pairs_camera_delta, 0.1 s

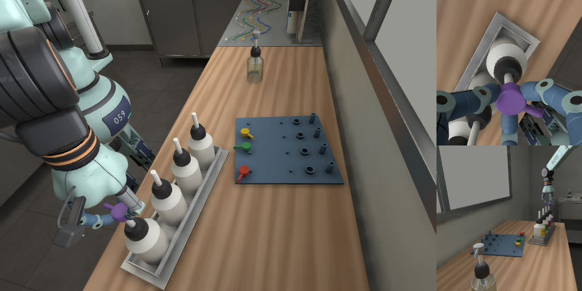R -172 114 372, 4 69 72, -94 -22 26, 22, tips 0 -18 145, 18 10 145, -16 10 145. Base. Camera 556, -10 -67 -73

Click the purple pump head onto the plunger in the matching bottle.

position x=+1 y=+8 z=+10 rotation rx=+0.4 ry=-0.1 rz=+0.1 grip=-15 thumb thumb_x=+0 thumb_y=+28 thumb_z=-17 index index_x=-36 index_y=-20 index_z=-28 middle middle_x=+34 middle_y=-20 middle_z=-27
